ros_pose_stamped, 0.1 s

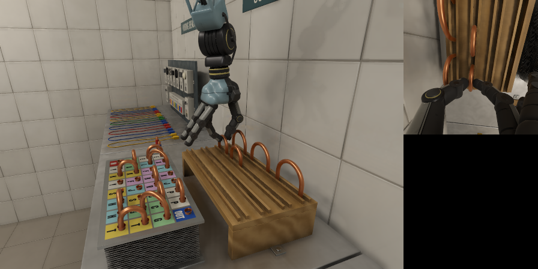R 799 0 146, 7 -1 -100, -100 0 -7, 6, tips 0 -16 176, 30 121 160, 0 13 178, -30 120 161. Camera 512 -628 382, 31 89 -32, 94 -33 -2
pose: {position: {x: 0.7993, y: -0.0003, z: 0.1458}, orientation: {x: -0.706, y: 0.707, z: -0.028, w: 0.022}}
gripper: {position: 0.0062}
thumb: {thumb_x: 0.0000, thumb_y: -0.0164, thumb_z: 0.1760}
index: {index_x: 0.0303, index_y: 0.1215, index_z: 0.1598}
middle: {middle_x: 0.0000, middle_y: 0.0131, middle_z: 0.1784}
ring: {ring_x: -0.0303, ring_y: 0.1197, ring_z: 0.1614}

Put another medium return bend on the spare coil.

pose: {position: {x: 0.7903, y: -0.0041, z: 0.1696}, orientation: {x: -0.701, y: 0.712, z: -0.028, w: 0.022}}
gripper: {position: 0.0000}
thumb: {thumb_x: 0.0000, thumb_y: -0.0141, thumb_z: 0.1753}
index: {index_x: 0.0303, index_y: 0.1182, index_z: 0.1630}
middle: {middle_x: 0.0000, middle_y: 0.0084, middle_z: 0.1767}
ring: {ring_x: -0.0303, ring_y: 0.1204, ring_z: 0.1598}
